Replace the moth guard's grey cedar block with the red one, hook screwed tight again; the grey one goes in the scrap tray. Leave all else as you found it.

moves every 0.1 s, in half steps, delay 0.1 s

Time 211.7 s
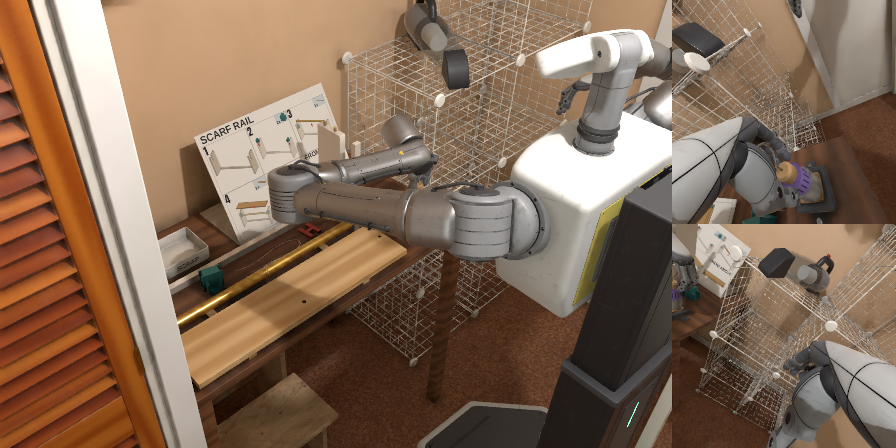C539 R658717627500600500436500577104t509490633i525612635m507613635r489613631e718612558 L549748595498600499444498417037t514476634i525422635m507423635r489423631e477688509

L496494500501592497500
L500494500499594498500
L503496498499598498500
L503496498497602499500
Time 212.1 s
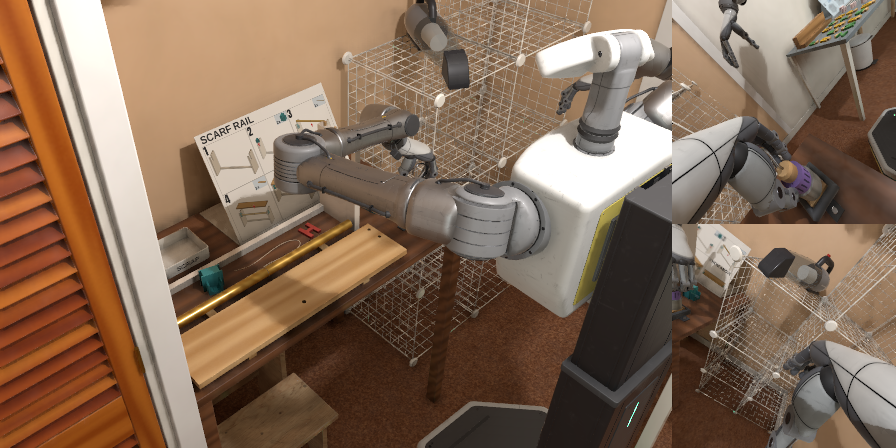C539 R658717627500600500436500577104t509490633i525612635m507613635r489613631e718612558 L548748596498600501405499470037t514476634i525423635m506422635r489422631e481678517

L503496498497606499500
L503496498497608499500
L503498498497588499500e580496565
L502498496497546502500
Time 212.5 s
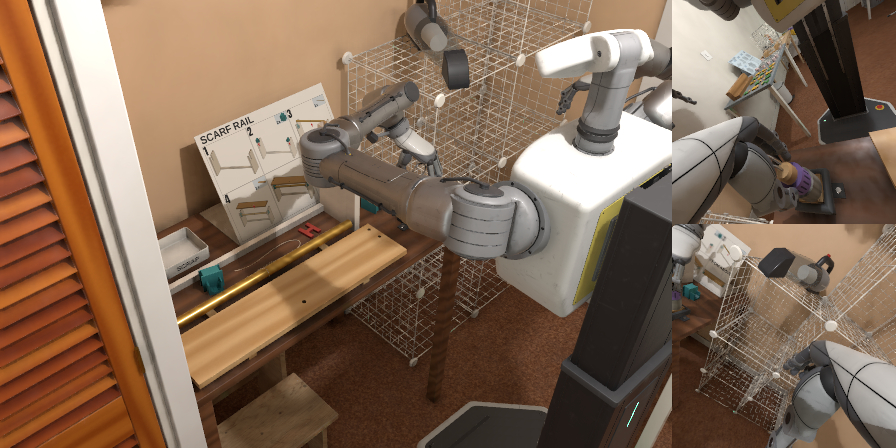C539 R658717627500600500436500577104t509490633i525612635m507613635r489613631e718612558 L549747596500600501410500544037t514476634i525423635m506422635r489422631e495683531

hold
L500496496498502501500
hold
hold
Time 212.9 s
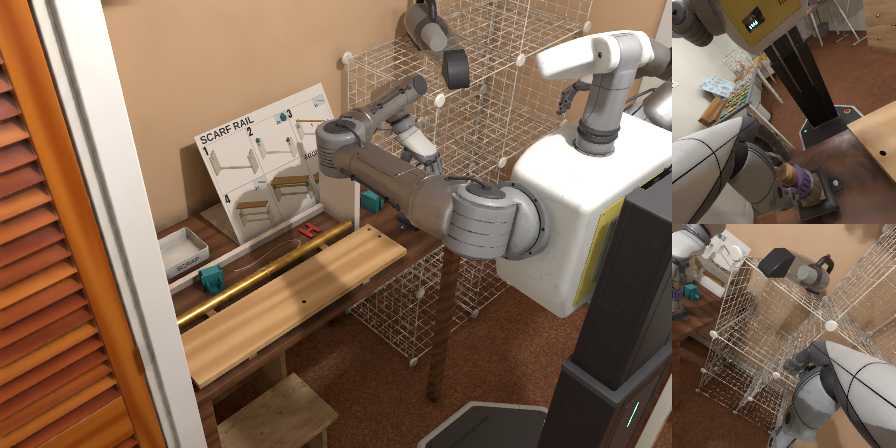C539 R658717627500600500436500577104t509490633i525612635m507613635r489613631e718612558 L549747596500600500421500561037t514476634i525423635m506422635r489422631e500681535

hold
Lt500498500i500502500m500501500r500502500
Lt501495500i500505500m500505500r500505500
Li500505500r500505500
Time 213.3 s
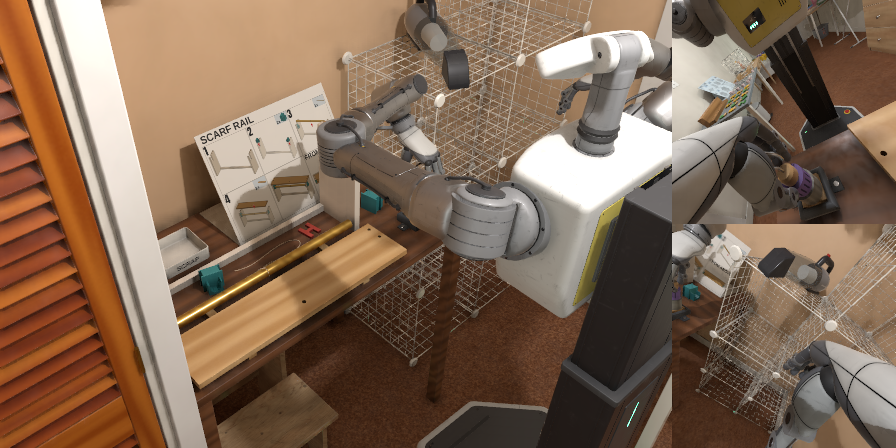C539 R658717627500600500436500577104t509490633i525612635m507613635r489613631e718612558 L549747596500600499421500561037t514476634i525423635m506422635r489422631e501681536

Lt501496500i500505500m500505500r500505500
Lt501496500i500505500m500505500r500505500
Li500504500m500505500r500504500
Lt500499500i500501500m500501500
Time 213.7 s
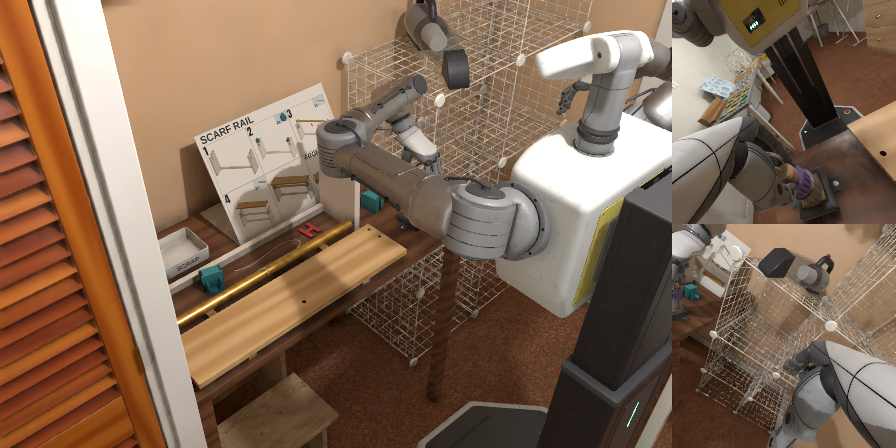C539 R658717627500600500436500577104t509490633i525612635m507613635r489613631e718612558 L549747596500600500421500561025t515470634i525430636m506429635r489429631e500681536

Lt500493498i499504499m500501499r500504500
Lt501484495i499508497m500503498
Lt501481494i499511496m500506497
L501498497502496499500t500489497i499507498m500504498
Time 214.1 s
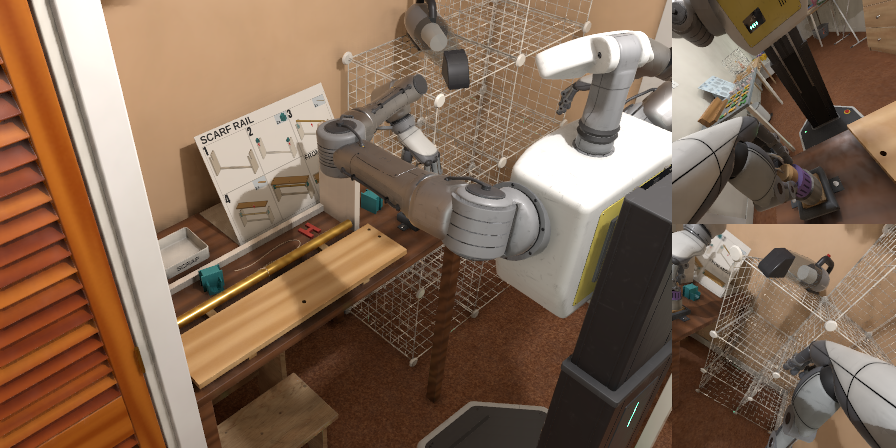C539 R658717627500600500436500577104t509490633i525612635m507613635r489613631e718612558 L549747596500600500421500561021t516467634i525431635m506430635r489434631e500681536

L501498497503462501500t500490497i499507498m500505498r500502500
L498498497501420502500t500489497m500505499
L497498495500396500500t500488497i499508498
L497498495502392499500t501486496i498509497m500506498e423484428
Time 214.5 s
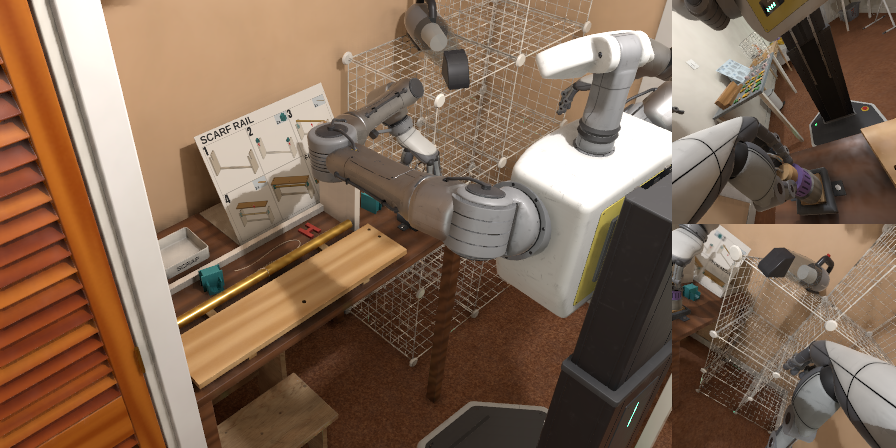C539 R658717627500600500436500577104t509490633i525612635m507613635r489613631e718612558 L549747596499600500407499537020t516467633i525432635m506430635r489436631e494682530

L498500497502396499500t501484495i498510497
L498500497503402498500t501485495
L500500496503408498500t500485495
L500500493503412498500t500486496e471514459
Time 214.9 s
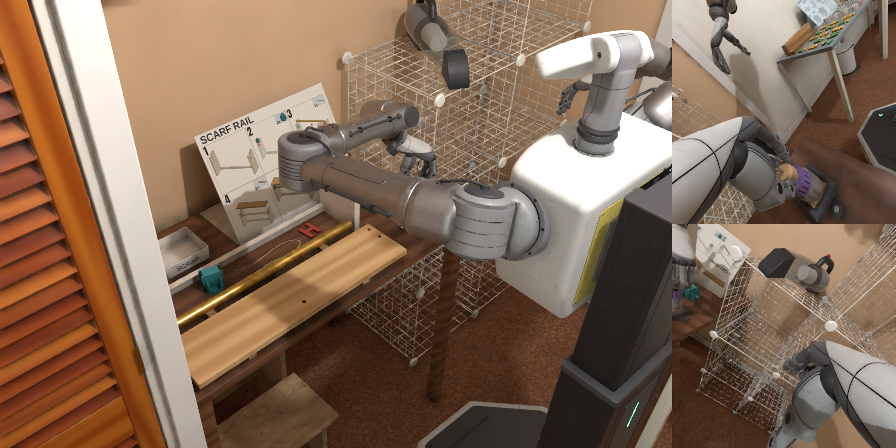C539 R658717627500600500436500577104t509490633i525612635m507613635r489613631e718612558 L549747596498600499407498464019t516467633i525432635m506431635r489436631e481677517

L502500492502412499500t500486496i499509497
L503500493502404499500t500486496
L502500496504396500500t500486496
L501500497504390500500t500486496
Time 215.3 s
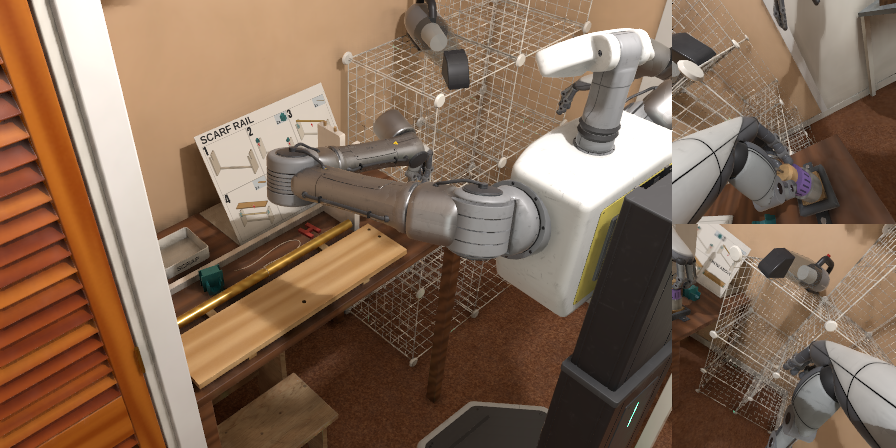C539 R658717627500600500436500577104t509490633i525612635m507613635r489613631e718612558 L549747595499600498448498414019t516467633i525432635m506431635r489436631e477684510

L502500499503390501500t500486496i498508498
L502500499501392502500t500486496
L503498498502402503500t500486496e567544557
L502498496500438504500t500486496
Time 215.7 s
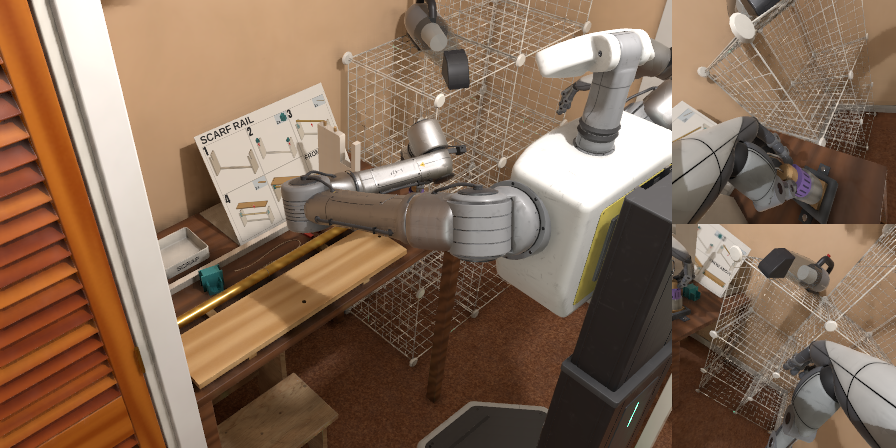C539 R658717627500600500436500577104t509490633i525612635m507613635r489613631e718612558 L549747596501600500524499403019t516467633i525432635m506431635r489436631e485701514

Lt500487496
L498498497499496503500t500487497
Lt500487497m500505499
Lt499492498i499505498m500503499
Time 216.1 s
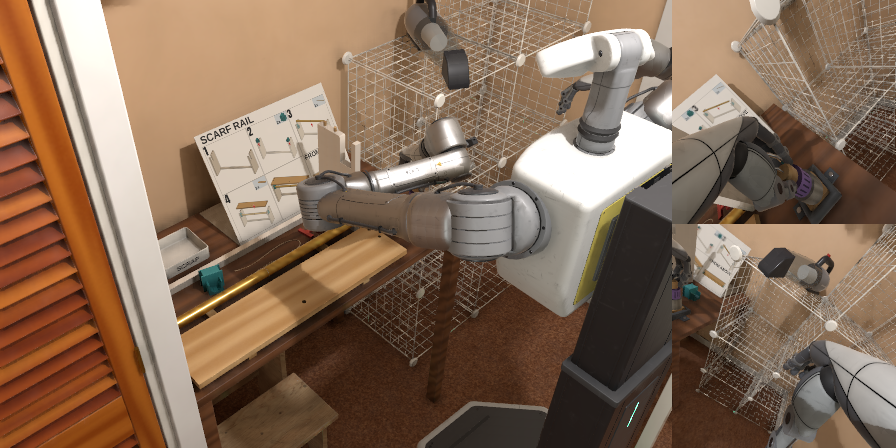C539 R658717627500600500436500577104t509490633i525612635m507613635r489613631e718612558 L549747595500600500549500413019t516467634i525432635m506431635r489436631e491704519

L501500497t499495498i500504499m500502499
L501500497500502500500t500498500i500501500m500501500
L501500497500504500500t500499500i500499500m500500499
L498498497500506500500t500501500m500499500r500499500
